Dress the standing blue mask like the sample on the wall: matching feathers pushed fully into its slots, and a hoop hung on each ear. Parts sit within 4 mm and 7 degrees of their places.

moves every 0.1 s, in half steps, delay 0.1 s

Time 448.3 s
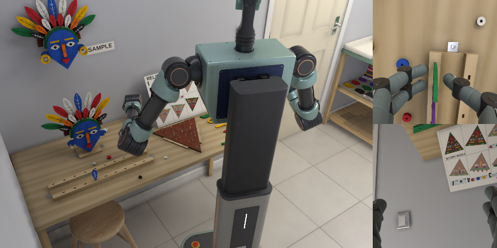C536 R579716663465561571407488464126t500425646i512574647m488574647e632726565 L440781593508600505553500415021t500520645i512481647m488481646e445719512

hold
L500500498t500496500i500505500m500504500
hold
Lt500496500i500505500m500504500
Lt500496500i500505500m500504500
Lt500496500i500505500m500504500
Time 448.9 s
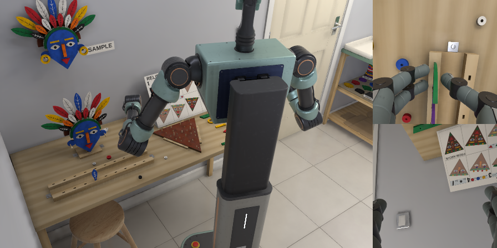C536 R579715663465561571407488464126t500425646i512574647m488574647e632726565 L440781593507600505553500415013t500516645i512486647m488485646e445719511

Lt500496500i500505500m500504500
Lt500496500i500505500m500504500
L500496498t500496500i500505500m500504500
L500478498t500496500i500505500m500504500
L500462500t500501500m500505500
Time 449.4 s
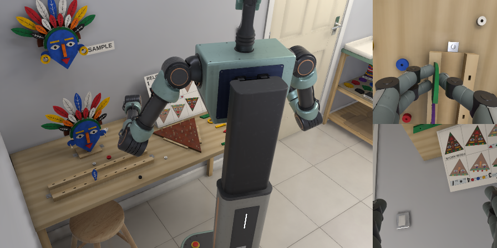C536 R579715663465561571407488464126t500425646i512574647m488574647e632726565 L440781593507600505553500415002t500510645i512492647m488490647e444718511

L494462507497500505500t500497498i500504498m500503499
L486470517493500513500t500488494i500509495m500508496
L477474527489502520500t500480490i500514493m500512494
L469474536488502526500t500479489i500515492m500513493
L464474539487500530500m500514493
